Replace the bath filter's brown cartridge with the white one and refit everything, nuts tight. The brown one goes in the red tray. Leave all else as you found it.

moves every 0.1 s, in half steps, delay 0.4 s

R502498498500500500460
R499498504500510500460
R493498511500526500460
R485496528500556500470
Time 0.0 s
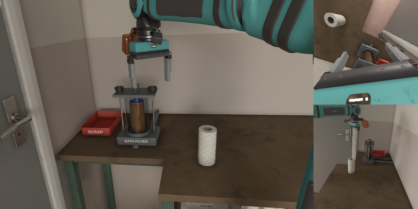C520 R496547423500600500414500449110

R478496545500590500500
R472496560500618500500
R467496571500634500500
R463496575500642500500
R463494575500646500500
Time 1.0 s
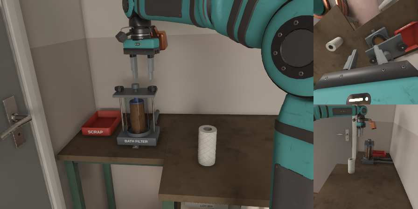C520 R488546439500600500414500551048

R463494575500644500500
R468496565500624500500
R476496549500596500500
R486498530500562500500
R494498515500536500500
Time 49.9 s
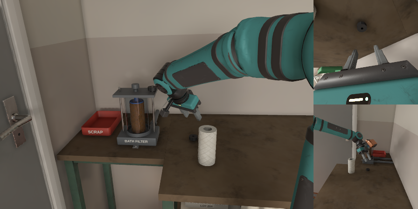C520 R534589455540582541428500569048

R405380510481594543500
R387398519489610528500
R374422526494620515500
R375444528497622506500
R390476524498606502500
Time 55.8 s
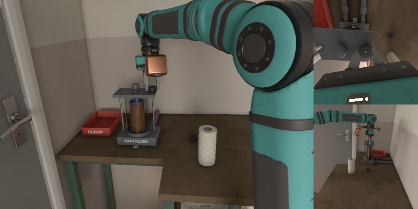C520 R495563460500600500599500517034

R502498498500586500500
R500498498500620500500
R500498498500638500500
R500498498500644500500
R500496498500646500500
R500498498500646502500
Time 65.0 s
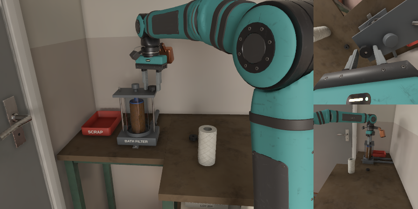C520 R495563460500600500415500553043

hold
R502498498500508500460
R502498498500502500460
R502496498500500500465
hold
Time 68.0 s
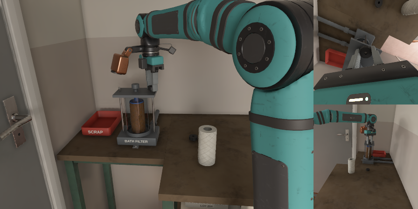C520 R496563460500600500557500418032

R499496496500398500500
hold
hold
hold
hold
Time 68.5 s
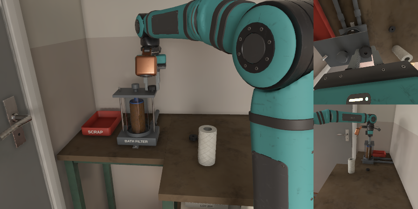C520 R495563460500600500600500491032

hold
R500498498500500500500
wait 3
R500498498500500500511
hold
hold
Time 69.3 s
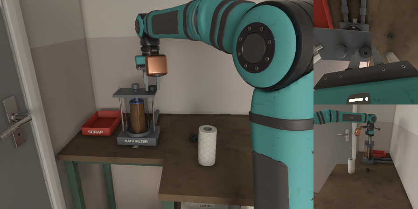C520 R495563460500600500598500517032

hold
R502498498500504500500
R501496496500536502500
R501496496500578502500
R501496496500616502500
R499498496500636500500
R500498498500642500500
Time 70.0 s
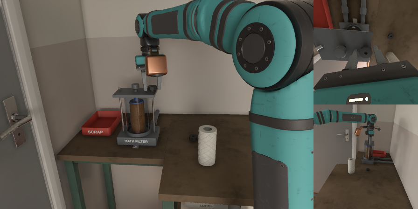C520 R495563460500600500598499517043

R500498498500644500500
R502498498500644500500
R502498498500646502500
R502498498500646502500
R500496498500646502500
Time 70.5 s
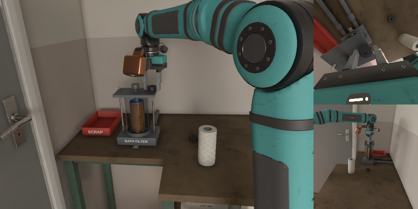C520 R495563460500600500587500451043

R500496498500646500500
R500498498500646500500
R500498498500646500500
R502498498500646500500
R502496498500644500500
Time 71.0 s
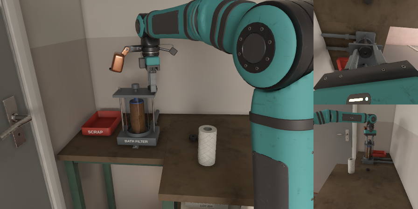C520 R495563460500600500507500400043

R502498498500644500500
R500498498500646498500
R500498498500646498500
R500498498500646498500
R500498498502646500500
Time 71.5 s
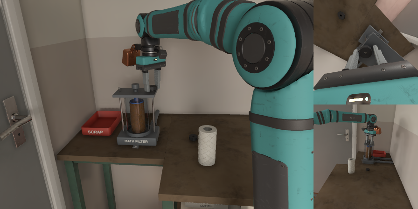C520 R495563460500600499421499439043

R499498496502646500500
R499496496500646500500
R500496498500644500500
R500498498500642500500
R502498498500610498500
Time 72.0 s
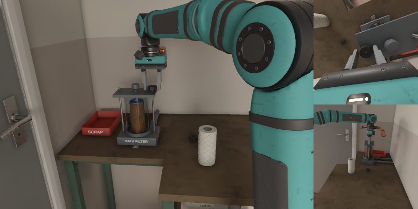C520 R495563460500600500405500531043

R502498498500568500500
hold
R500498498498510500460
R500498498498502500460
R500498498500500500466
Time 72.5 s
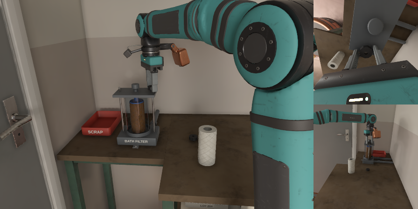C520 R495563460500600501470499595043

hold
R499498496500496500500
R499498496500462500500
R499496496500418500500
R499496496500378500500
R499496496500356500500
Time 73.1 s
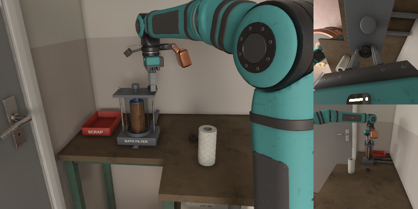C520 R495563460500600500483499599032

R499496496500348500500
R499496496500346500500
R499496496500346500500
R501496496500346500500
R501494496500346500500
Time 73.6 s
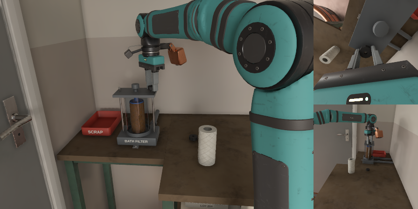C520 R495563460500600500437500577032

R501494496500344500500
R501494496502344500500
R501494496502344500500
R501494496500346500500
R501494496500346500500
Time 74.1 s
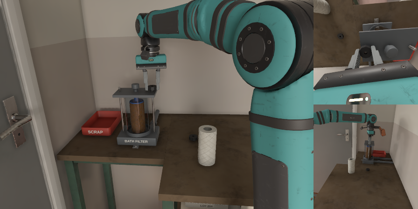C520 R495563460500600500400500496032

R501494496500346500500
R501492496500344500500
R501492496500344500500
R501492496500344502500
R501492496500346502500
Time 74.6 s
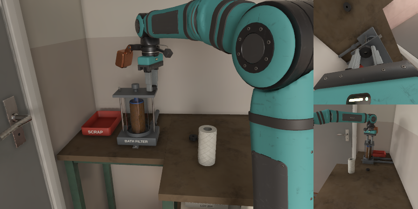C520 R495563460500600500461500408032

R501492496500346502500
R501492496500346500500
R501492496500348500500
R499492496500382500500
R500494498500428500500
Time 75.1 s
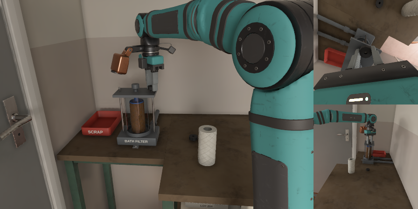C520 R495563460500600500560500420032

R500496498
hold
hold
hold
R500486498
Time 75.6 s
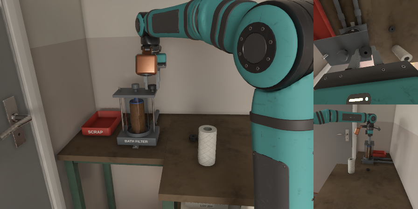C520 R496562460500600500600500495032

R500468498
R502438498500502500500
R501414496500506500500
R507408493500528500500
R515422488500554500500
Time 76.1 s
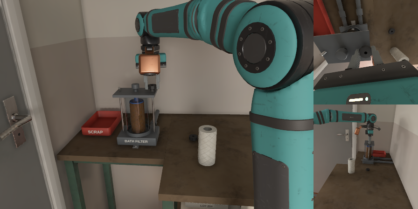C520 R495562460500600500600500500032

R522460481500590500500
R529496474500618500500
R533526472500638500500
R536544469500646500500
R536550469500650502500
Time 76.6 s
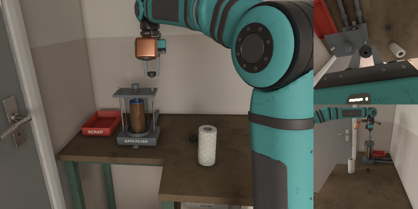C520 R496548459500600500599500488032

R536556469500650502500
R536554469500650500500
R536556469500650500500
R536556469500652500500
R536554469502652500500
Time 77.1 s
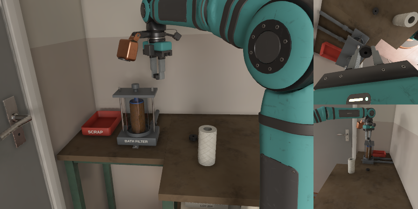C520 R502552454500600500555500416032

R536554469502652500500
R536556469500650498500
R536560469500650500500
R536568469500650500500
R536582469500650500500
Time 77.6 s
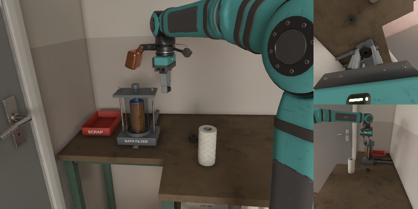C520 R509563449500600499457499410032

R534600469500644498500
R529620474500622498500
R521636479500594498500
R514642486500560498500
R507640491500534500500
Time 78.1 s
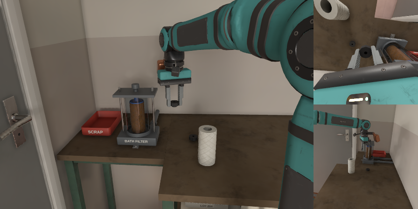C520 R516576443499600500401499488032

R503622496
R501598496
R500566498
R500542498502500500500
R500522498
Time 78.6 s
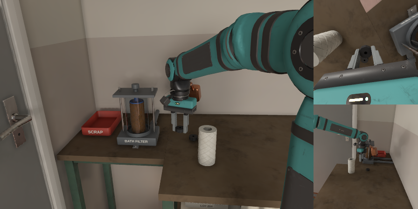C520 R520601440500600500412500548032

R500512498502500500514
hold
R500500498500500500500
hold
hold
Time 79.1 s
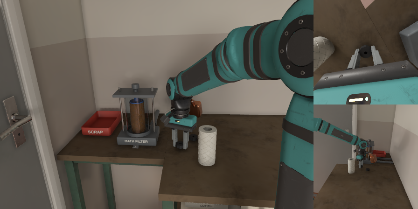C520 R520616440500600500414500550032

hold
R502486498
R502470498
R502440498
R500412498
R500386498
R500368498
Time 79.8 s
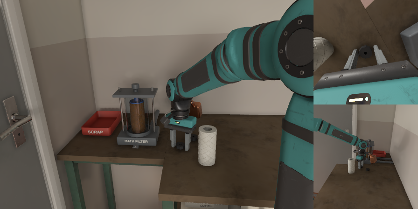C520 R520616440500600500414500550046

R500358498
R500354500
R498354498
R494360501500498500500
R475378511500492500500
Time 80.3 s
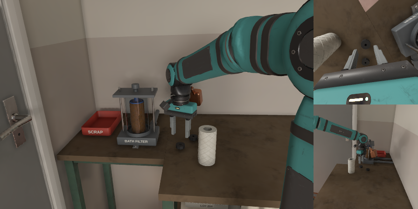C520 R520600440500600500414500550046

R453396524500486500500
R427412540500478500500
R407420548500474500500
R394422554500470500500
R388424557500470500500
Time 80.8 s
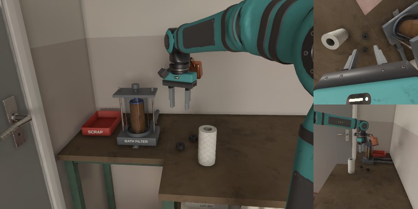C520 R520575440500600500413500550046

R388424557500470500500
R388428557500470500500
R396440554500472502500
R405460549500474502500
R426498538500480502500
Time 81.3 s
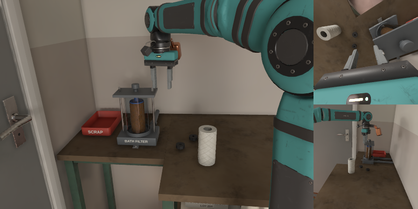C520 R503557449500600500406500534046

R447536527500484500500
R470572514
R485590506
R496582501
R500562500
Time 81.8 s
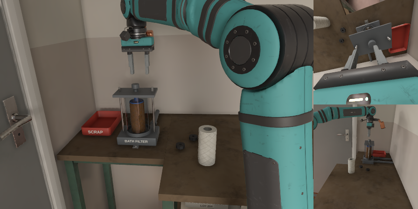C520 R483547460500600500401500517046

R502536498
hold
hold
hold
hold
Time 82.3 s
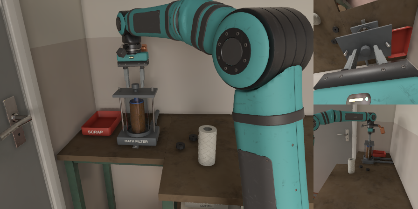C520 R479561462501600500401501512046

R500498498500500500460
R500498498500500500460
R500498498500500500460
R500498500500500500490
R502498500500500500490
R502498500500500502490
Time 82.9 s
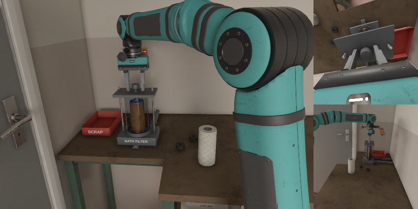C520 R479564462500600500401500512043

hold
R500498498
R500498498500500500500
hold
hold
hold
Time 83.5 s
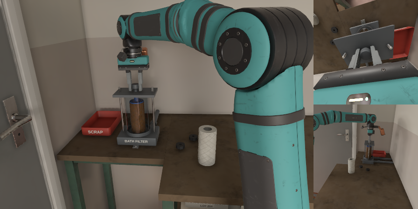C520 R479563462500600500401500513029

hold
R502486498
R502468498
R502434498
R502402498
R500372498
R500354498
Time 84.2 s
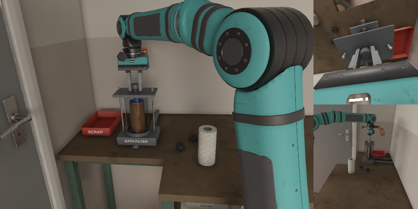C520 R479563462500600500401500513029

R500346498
R501346496
R499354480
R497368460
R494394424
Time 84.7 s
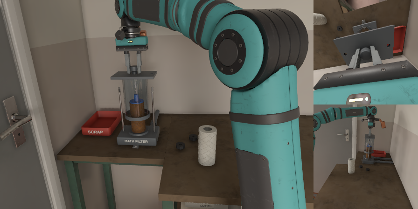C520 R479543462500600500401500513029

R497422396
R518454387
R543480400
R582506431
R612524459
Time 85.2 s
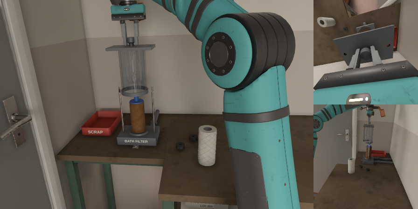C520 R478518455500600500401500513029

R632536479
R642540490
R644542493
R645544495
R645544497
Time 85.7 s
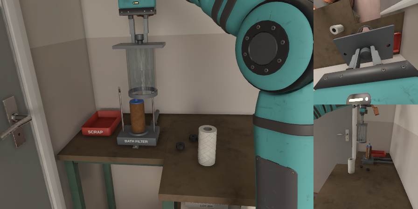C520 R490517440500600500401500513029

R645544497
R647544497
R647544497
R647544497
R645544495
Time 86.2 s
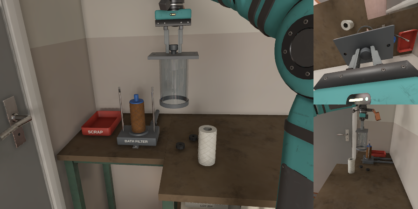C520 R518527439500600500401500513029

R645544497
R645544497
R645544497
R647542495
R647542497
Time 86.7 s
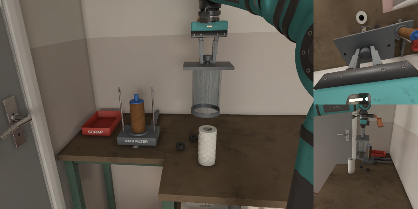C520 R546536439500600500401500513029

R645544497
R639554498
R629564497
R602584497
R570598497
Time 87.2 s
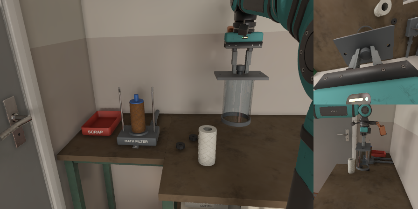C520 R574546439500600500401500513029

R538596497
R518582498
R506556497
R502536498
R500518498
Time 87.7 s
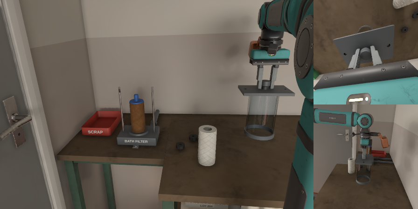C520 R594559439500600500401500513029

R500512498500500500515
hold
hold
hold
hold
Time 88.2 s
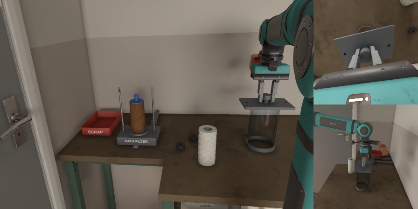C520 R597572439500600500401500513029

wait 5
R498496496
hold
hold
R500486498
R500470498
R498444498
R490424499502500500528
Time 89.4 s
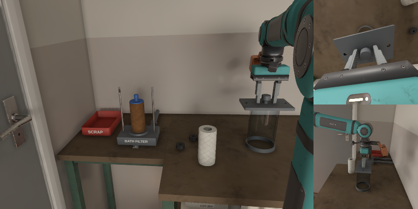C520 R597573439500600500401500513044

R466424502
R439438508
R403456517
R378468522
R362474524
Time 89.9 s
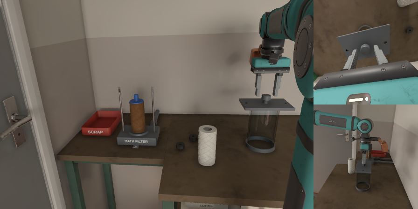C520 R596566439500600500401500513048

R356476525
R352478525
R352478525
R350478525
R350478525
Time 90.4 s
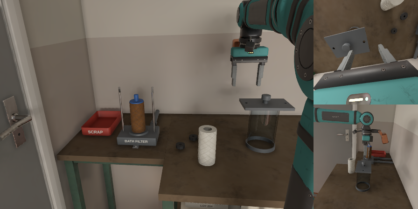C520 R576557443501600500401501512072

R350478525500500502500
R352478525
R352478527
R352478527
R350478527
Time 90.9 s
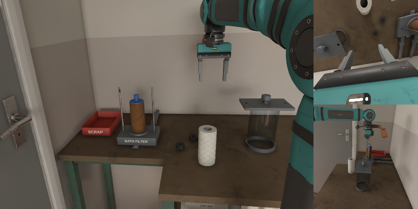C520 R548553449501600500401501512072

R350478527
R350478525
R352480525
R352492525
R358508524
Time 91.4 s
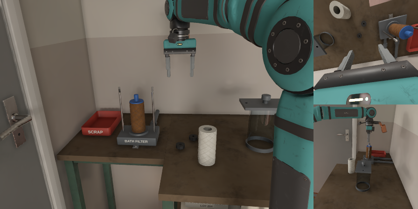C520 R519549454501600500401501512072

R374542522
R397574517
R431606511
R460628505
R482632500
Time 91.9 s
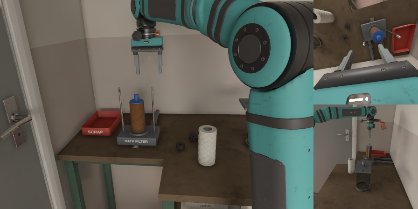C520 R491548459501600500401501512072

R494626499
R500600498
R502570498
R502538498
R502518498
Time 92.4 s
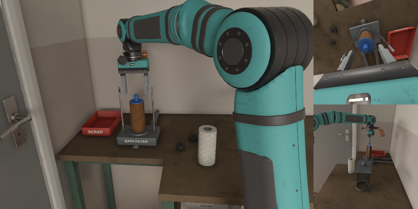C520 R479569462500600500401500512072

hold
hold
hold
R500498500500500500479
hold
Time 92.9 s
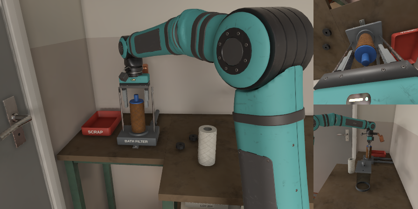C520 R479581462500600500401500512072

hold
hold
R502498498
R502498498500500500492
hold
hold
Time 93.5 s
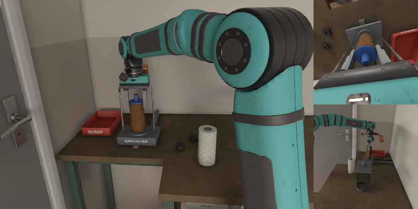C520 R479581462500600500401500512057

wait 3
R502498500
hold
hold
R502486498
R502470498
R502438498
R502408498
R502378498
R500360498
R500352498
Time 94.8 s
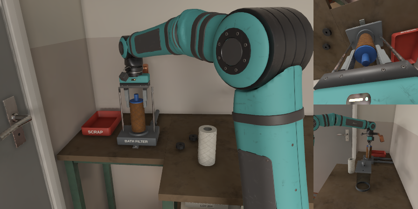C520 R479580462500600500401500512057

R500350498
R500348498
R498350500
R489360506500502500500
R475376511500506500500
